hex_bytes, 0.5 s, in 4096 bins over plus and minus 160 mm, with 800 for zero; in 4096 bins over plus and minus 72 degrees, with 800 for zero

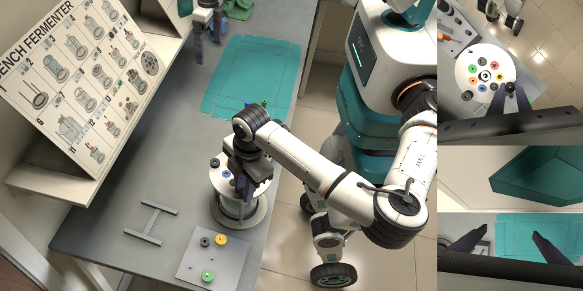R -31 741 1031, 0 100 0, 41 0 91, 128. L 67 782 485, 0 100 -1, 57 -1 -82, 25. Base. Camera 973, 0 77 63, 100 0 0

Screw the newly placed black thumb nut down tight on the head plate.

8008008008008008000007F780780280A80AE88E88800800800
